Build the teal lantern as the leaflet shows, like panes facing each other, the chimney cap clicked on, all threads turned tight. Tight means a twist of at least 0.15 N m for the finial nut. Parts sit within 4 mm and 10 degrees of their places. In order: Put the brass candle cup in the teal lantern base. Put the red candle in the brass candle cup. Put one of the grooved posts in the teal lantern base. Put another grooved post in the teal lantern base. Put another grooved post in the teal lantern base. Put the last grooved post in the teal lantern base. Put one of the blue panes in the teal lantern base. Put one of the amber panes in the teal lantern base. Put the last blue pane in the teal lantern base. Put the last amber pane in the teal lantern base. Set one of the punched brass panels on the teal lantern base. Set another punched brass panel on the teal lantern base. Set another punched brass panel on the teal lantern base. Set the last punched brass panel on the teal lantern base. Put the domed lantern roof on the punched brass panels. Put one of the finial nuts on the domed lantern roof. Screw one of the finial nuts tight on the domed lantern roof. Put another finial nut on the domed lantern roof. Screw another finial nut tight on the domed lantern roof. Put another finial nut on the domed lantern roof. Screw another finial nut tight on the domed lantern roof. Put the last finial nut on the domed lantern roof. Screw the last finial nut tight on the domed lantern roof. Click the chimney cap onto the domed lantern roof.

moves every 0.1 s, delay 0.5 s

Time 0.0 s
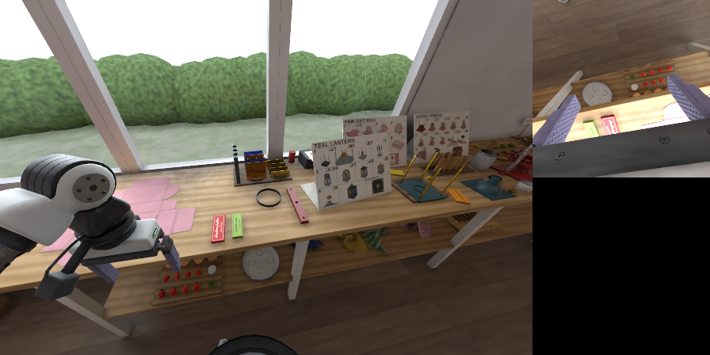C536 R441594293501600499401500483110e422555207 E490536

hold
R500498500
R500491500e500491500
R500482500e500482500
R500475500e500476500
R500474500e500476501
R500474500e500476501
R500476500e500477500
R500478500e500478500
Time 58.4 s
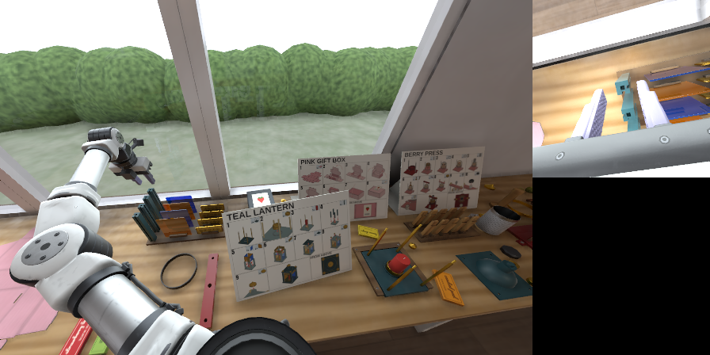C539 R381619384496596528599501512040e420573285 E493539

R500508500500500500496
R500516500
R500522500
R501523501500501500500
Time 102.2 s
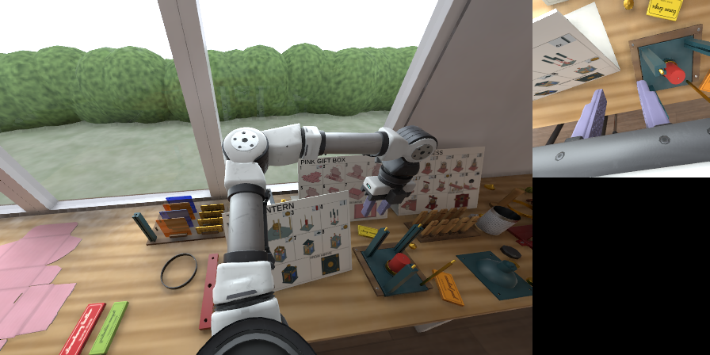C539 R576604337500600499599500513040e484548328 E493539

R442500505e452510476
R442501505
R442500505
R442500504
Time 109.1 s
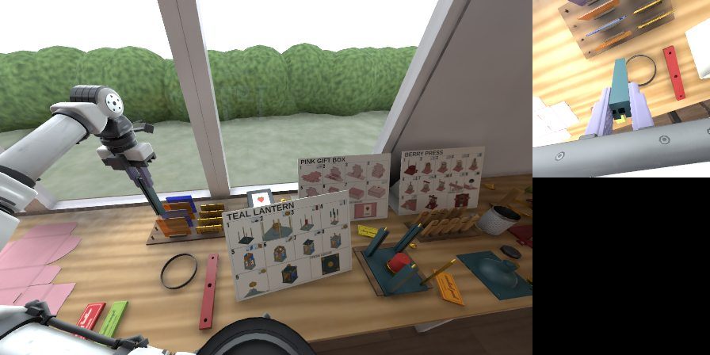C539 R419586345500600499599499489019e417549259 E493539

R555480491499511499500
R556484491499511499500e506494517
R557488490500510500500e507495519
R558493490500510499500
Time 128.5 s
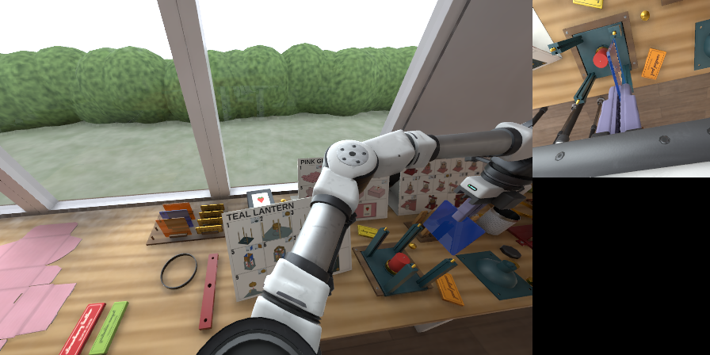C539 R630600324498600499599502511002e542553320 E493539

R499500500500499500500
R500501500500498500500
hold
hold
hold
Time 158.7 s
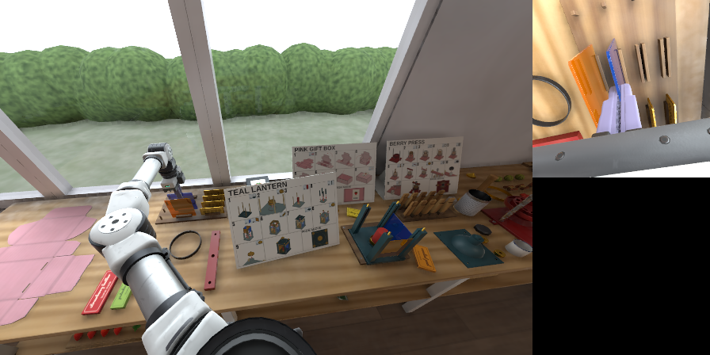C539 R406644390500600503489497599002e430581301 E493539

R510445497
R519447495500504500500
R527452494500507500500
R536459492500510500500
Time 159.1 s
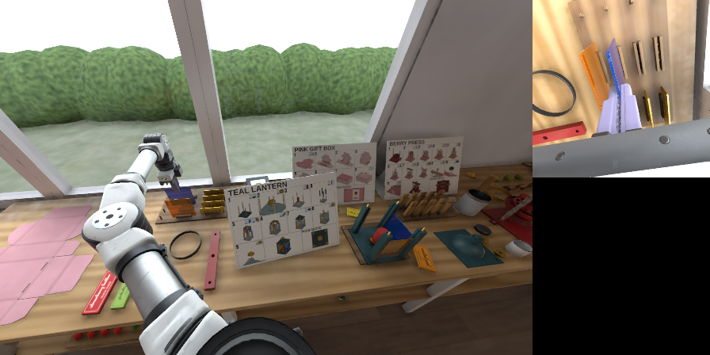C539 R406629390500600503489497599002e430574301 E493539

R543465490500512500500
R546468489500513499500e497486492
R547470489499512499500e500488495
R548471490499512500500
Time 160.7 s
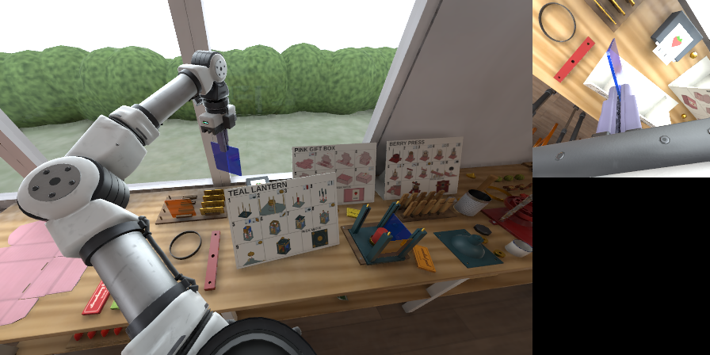C539 R470575375501600503543497590002e434546296 E493539

R556499487499512500500
R556499487500512500500
R555500487500512500500
R555500487500512500500
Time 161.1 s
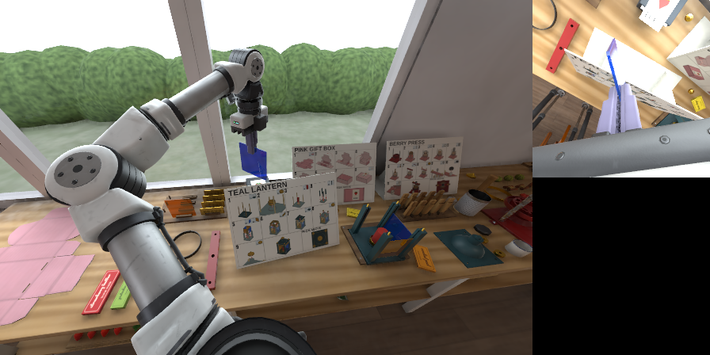C539 R496574369500600502560498580002e441544303 E493539

R556500487500512500500
R556500487500512500500e534500520
R555502487499512500500
R554506488499513500500
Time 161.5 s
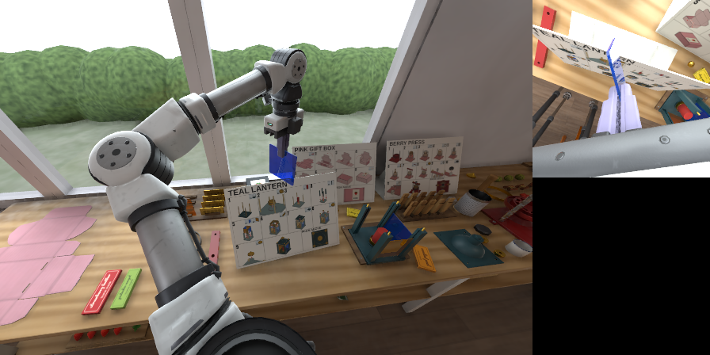C539 R519574364500600501573499568002e452542310 E493539

R554509488500513500500
R554512488500512500500
R553516487500512500500
R552519488500512500500
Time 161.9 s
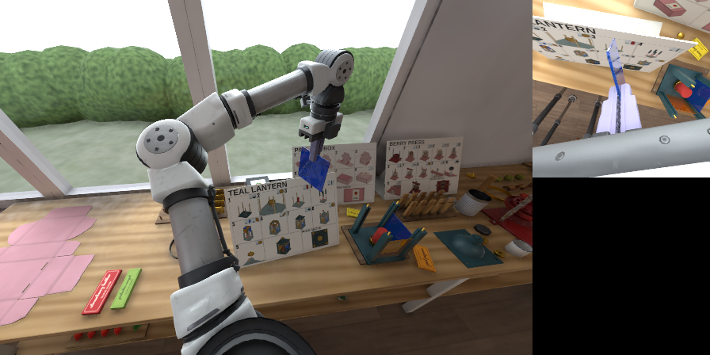C539 R543574359500600501584500554002e466541319 E493539

R551521488500512499500
R551522488500512499500
R549523488499512500500
R546525490500511500500
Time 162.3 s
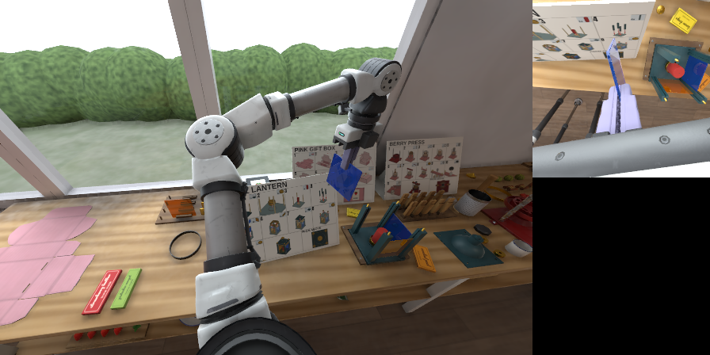C539 R562578355499600500592501540002e479541324 E493539

R539528492500510500500
R524527495
R510523498e506514504
R502513499e500510503
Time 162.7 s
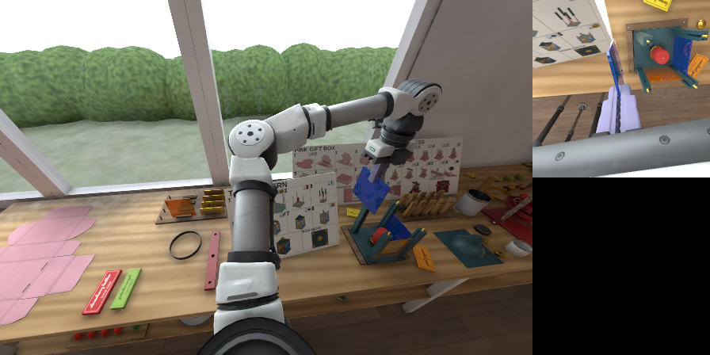C539 R586589349499600499598501521002e501546329 E493539

R500504500
hold
hold
hold
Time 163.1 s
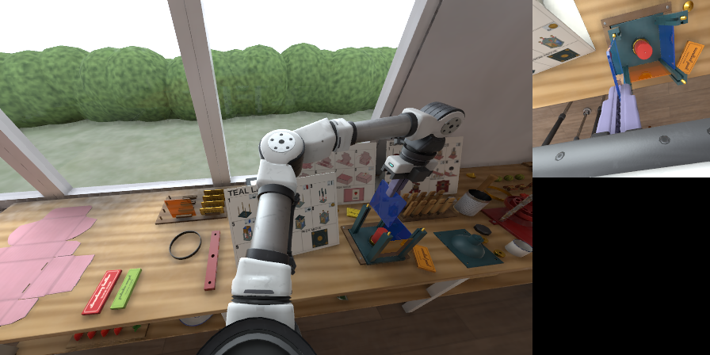C539 R597599347499600499599501513002e510551330 E493539

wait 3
R499501498500501500500
R498502497500502500500
hold
hold
R500500500
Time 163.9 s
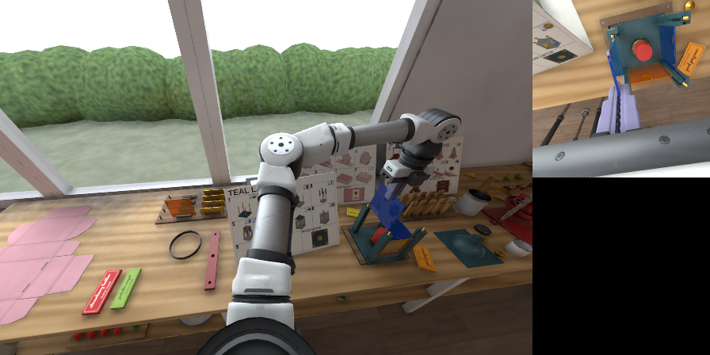C539 R597601347499600499599501513002e510553331 E493539

hold
hold
hold
R500502500
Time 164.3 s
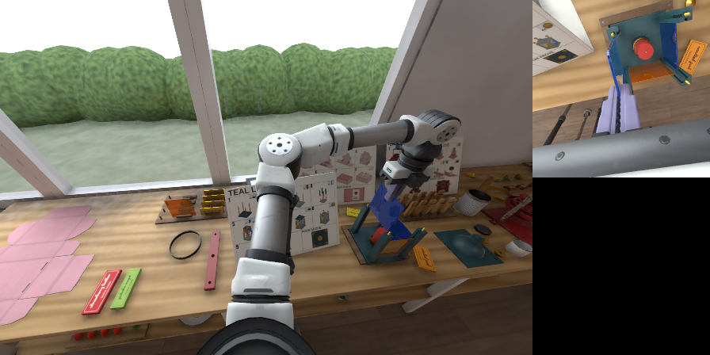C539 R597601346499600499599501511002e510553331 E493539

R500504500
R500505500
R500505500
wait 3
R500507500
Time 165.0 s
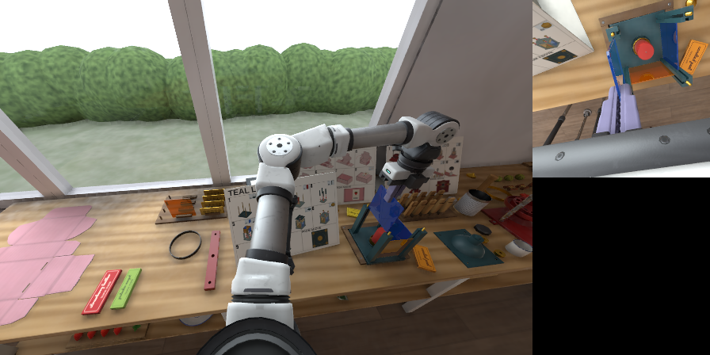C539 R597603346499600499599501511002e509554331 E493539

R500515500
R500524501
R500529501
R500535500
R500539500
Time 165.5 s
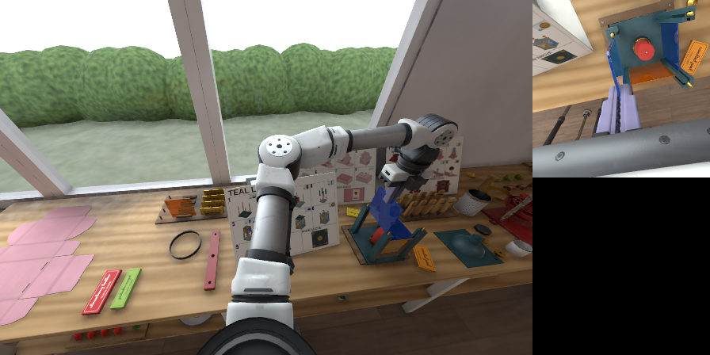C539 R597604346499600499599501511002e509554331 E493539

R500541500
R500540501
R500537501
R500533501
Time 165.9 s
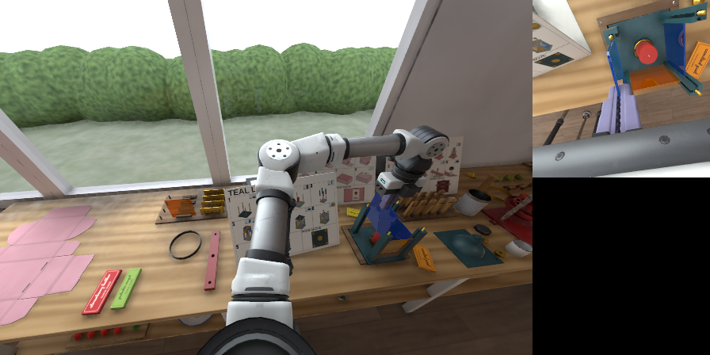C539 R597614346499600499599501511002e509560333 E493539

R499525501
R500516501
R500511501
R500509501
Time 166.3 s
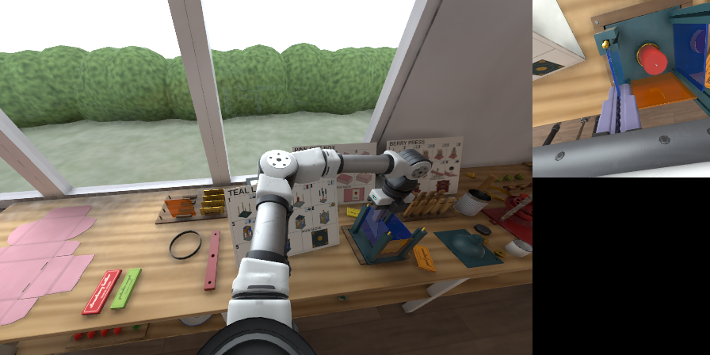C539 R597631346499600499599501511002e509568334 E493539

R500505501
hold
hold
R499502501500499500516
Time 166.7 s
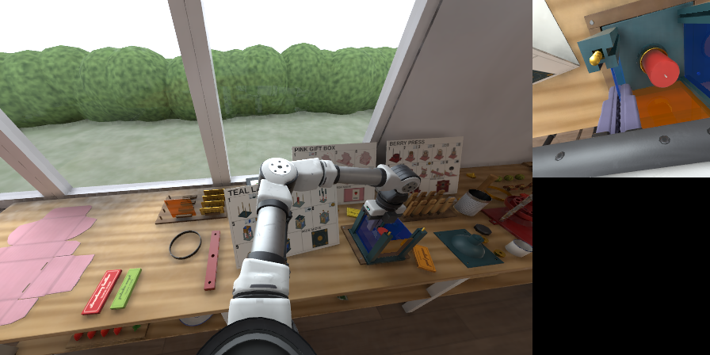C539 R597641346499600499599501511002e509572335 E493539

hold
hold
hold
hold
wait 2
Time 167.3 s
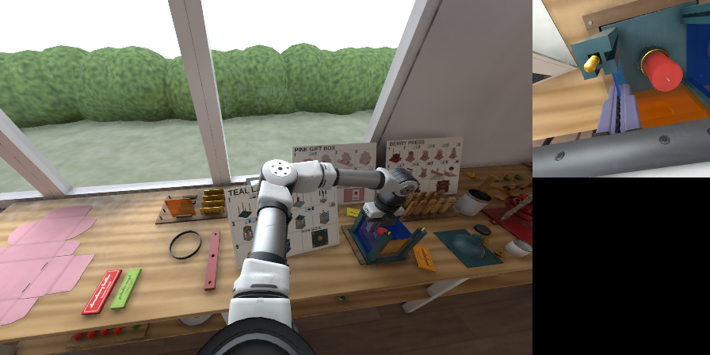C539 R597642346500600499599501511002e509573335 E493539

hold
hold
R501488500
R501475500
R500460499
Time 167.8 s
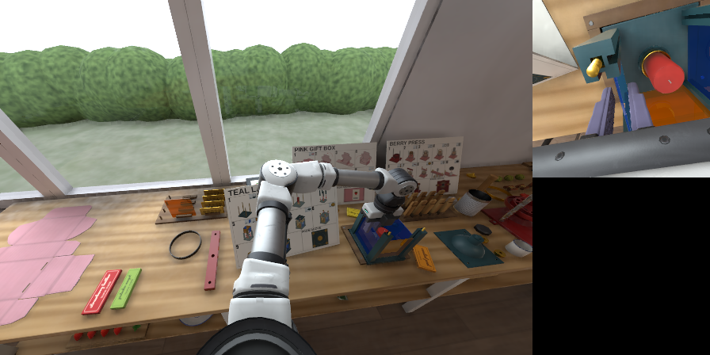C539 R597643346499600499599501512018e509573335 E493539

R498452500500500500508
R490448501500498500500
R479453503500496500500
R464465506500492500500e467485498
R453476509500489500500e457489497
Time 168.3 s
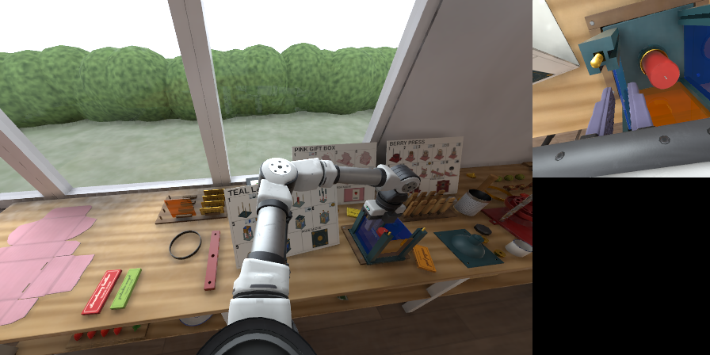C539 R597636346499600499599501512018e508568334 E493539

R447483510499488500500
R446484510499488501500
R447484510499488501500
R447484510500488500500
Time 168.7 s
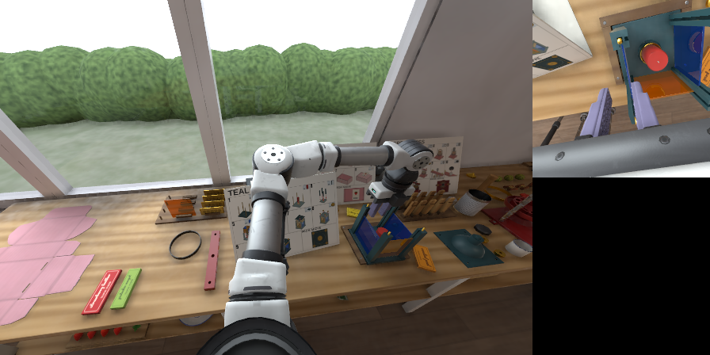C539 R593618347500600500599500514026e504560333 E493539

R447485509500488500500
R446485509500487501500
R446486510499487501500
R446487510499488500500e461498479
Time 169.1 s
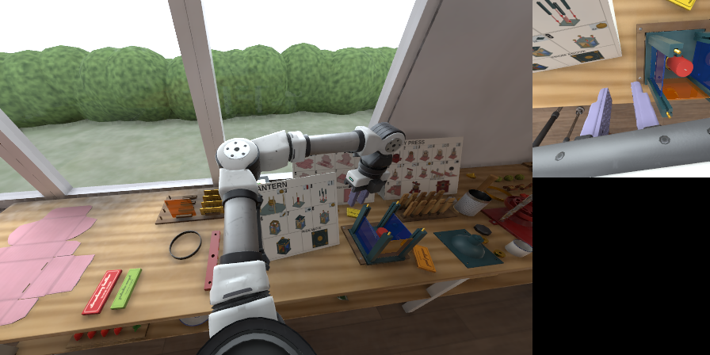C539 R572609350500600499595500531026e485556330 E493539

R446490510500488500500e463499478
R445492510500488501500e465500477
R444495510500488501500
R445497510500488500500
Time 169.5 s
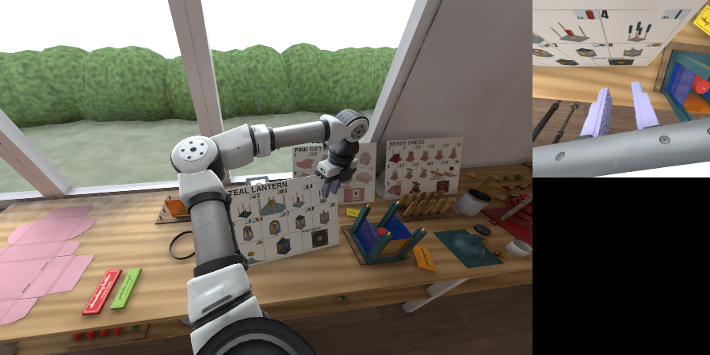C539 R547602355500600499587500549026e462551321 E493539

R445499510500488500500
R444500510500488501500
R444500510500488501500
R444500511500487500500
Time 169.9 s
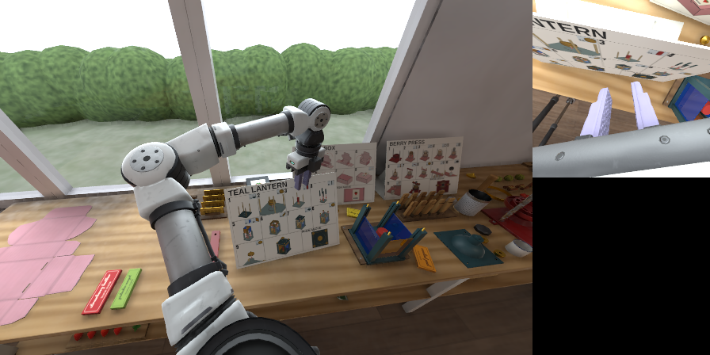C539 R524598359500600499577501564026e447551311 E493539

R444500510500487500500
R444501510500488500500
R445503510500488501500e486507484
R445505510500488501500
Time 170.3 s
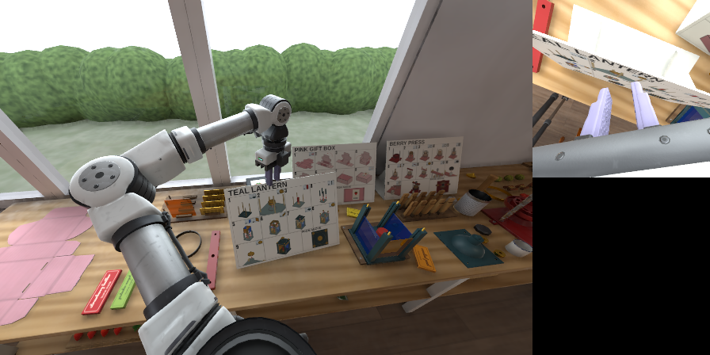C539 R501597363500600499565501576026e435551301 E493539

R446509510500488500500
R446513510500487500500
R447518509500487500500
R449521509500488501500
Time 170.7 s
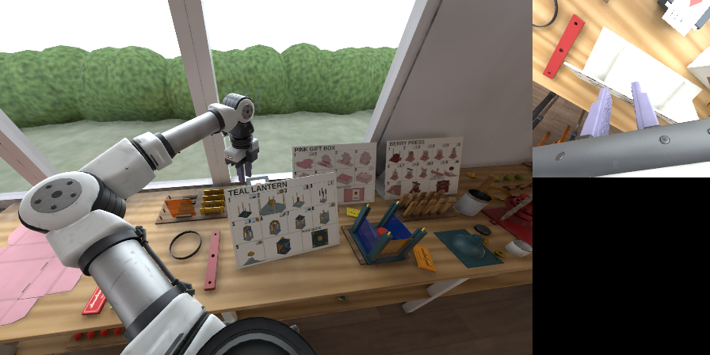C539 R478597367501600499550500587026e428553292 E493539

R449523509500488501500
R450524509500488501500
R450524509501488500500
R450525509501488500500
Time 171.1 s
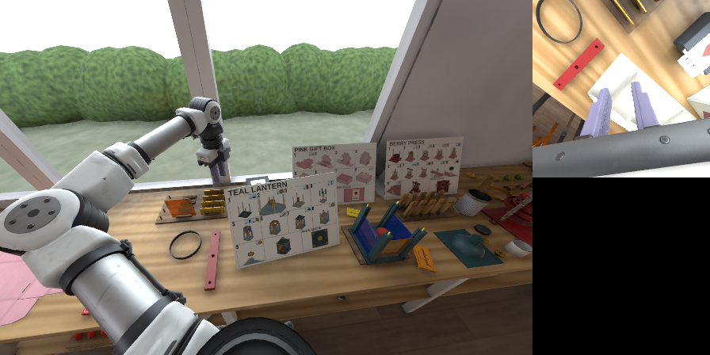C539 R455602371501600499533501594026e424557287 E493539

R449524509500488500500
R451524510500488501500
R453523509500488501500
R456522508501489501500
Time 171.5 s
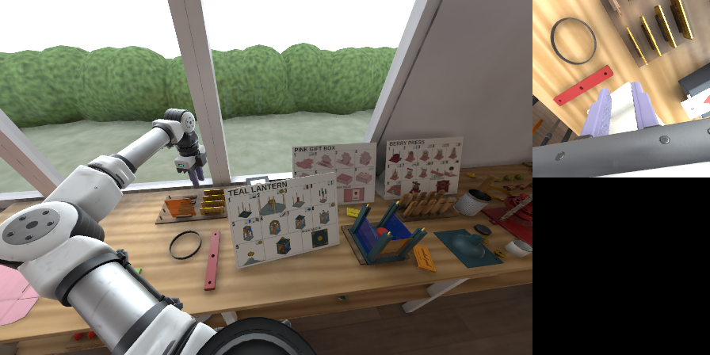C539 R437610374501600498518501598026e422561286 E493539

R468520506501492500500
R481518504501495500500
R492511502500498501500
hold
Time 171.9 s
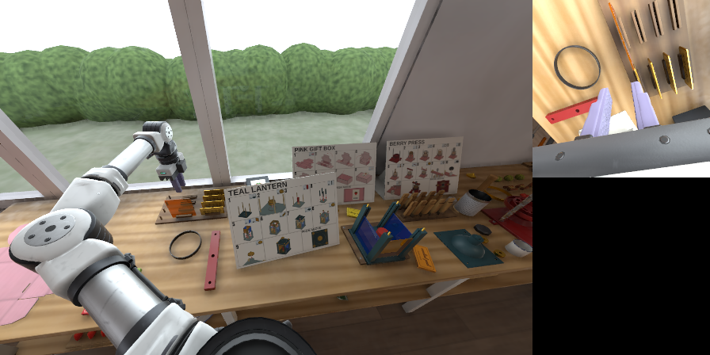C539 R414622378501600499499501600026e423568290 E493539

hold
hold
R507507501500500500496
R513515502
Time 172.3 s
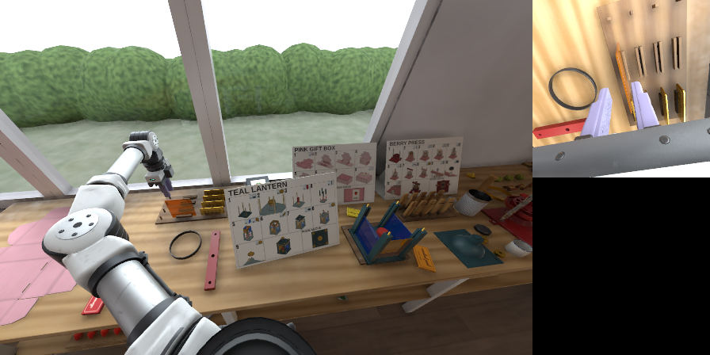C539 R402629380502600499489501599026e424572293 E493539

R514522502
R510524501
R505523501
R502520500
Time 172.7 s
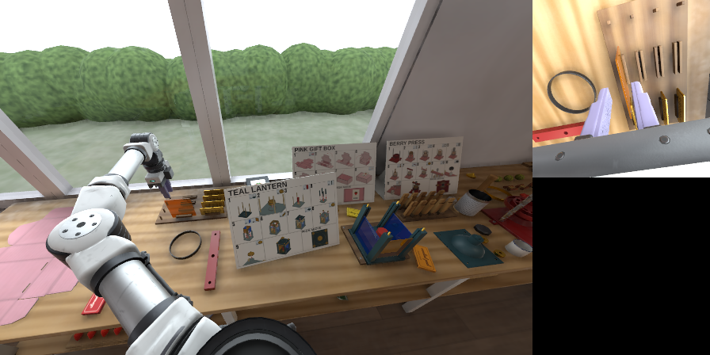C539 R402630380501600499488501599026e424573293 E493539

R501512500
R500504500
hold
R500500500500500500478
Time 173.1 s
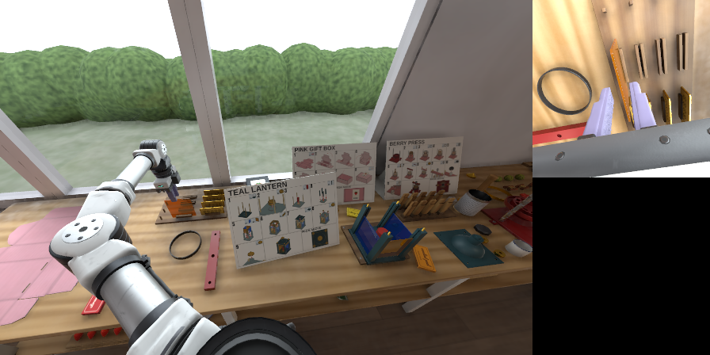C539 R407639381501600499488501599022e424577293 E493539

hold
hold
hold
hold
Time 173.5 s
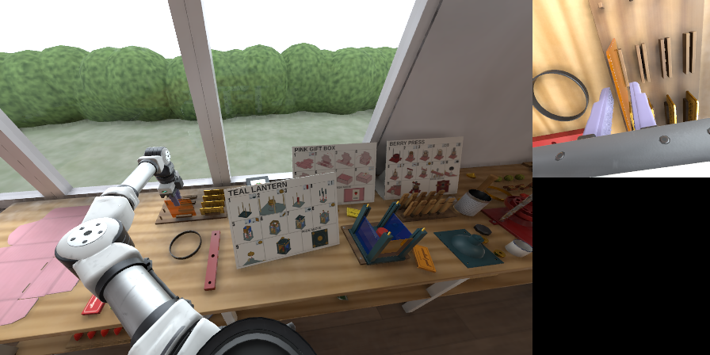C539 R407644381501600499488501599022e424579293 E493539

hold
hold
hold
R500488500
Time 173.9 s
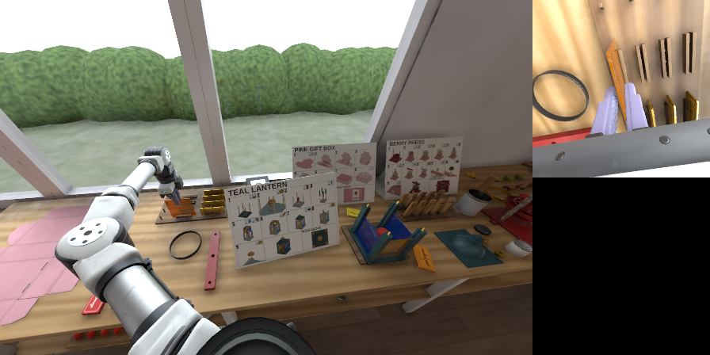C539 R407644381501600499488501599002e424579293 E493539

R500475500
R500459500
R501450500
R504445500
R510445499500501500500
R518448498500507500500
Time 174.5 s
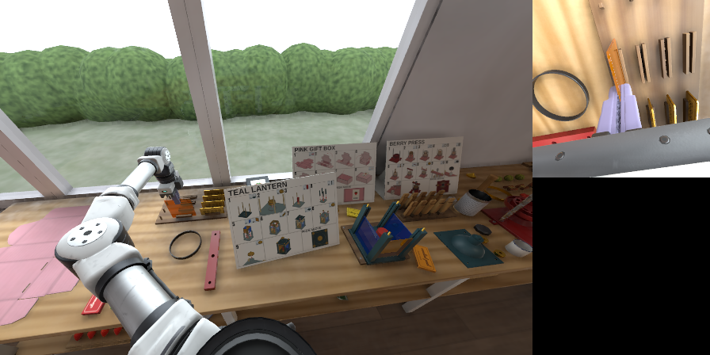C539 R407642380501600499488501599002e424578293 E493539

R527452497500514499500
R536458496500520499500e502484497
R542463496500522500500e503484499
R545467496499523500500
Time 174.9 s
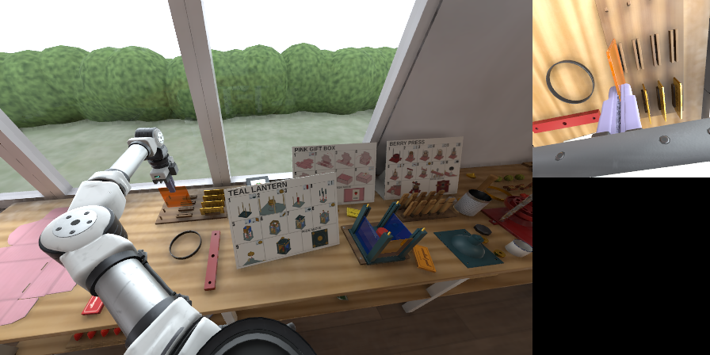C539 R408620381501600499488501599002e425565293 E493539

R547469496499523499500
R547470496500523499500
R547470495500523499500
R548470495500523500500
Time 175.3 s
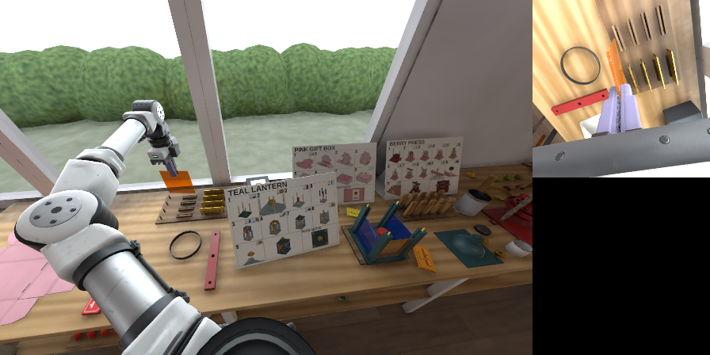C539 R420601379501600499510500599002e426557291 E493539

R549472495499524500500
R551476495499524499500
R552480495500524499500
R554486495500523499500
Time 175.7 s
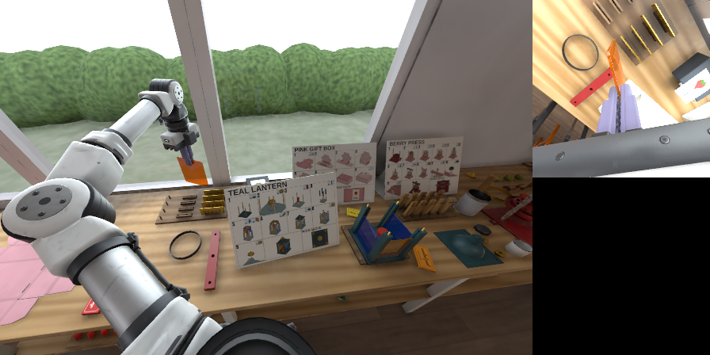C539 R437589378501600499538501592002e428552292 E493539

R555491495500523500500
R556496495500523500500
R556499495500523500500
R556500494500523499500e518504521
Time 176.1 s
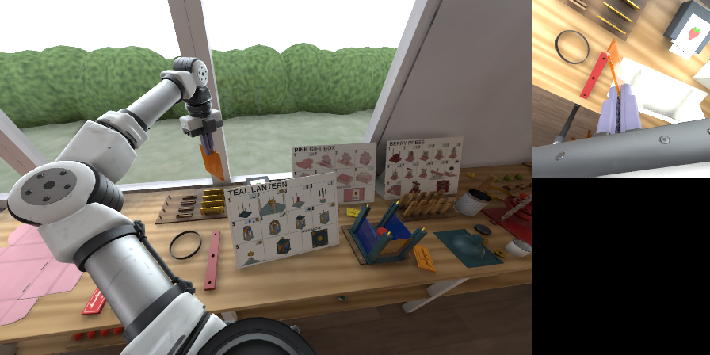C539 R460577376501600498570501571002e434545296 E493539

R556500494500523499500
R556500495500523499500
R556500495500523500500
R556500495500523500500
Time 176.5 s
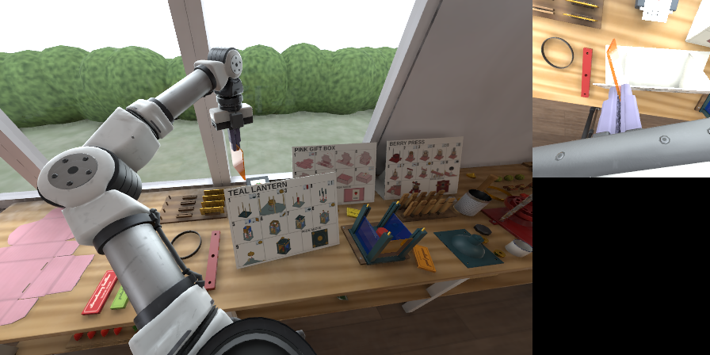C539 R483574374500600498590501543002e441544302 E493539

R556500495500523499500
R556500495500523499500
R556500494500523499500
R556499494501523500500
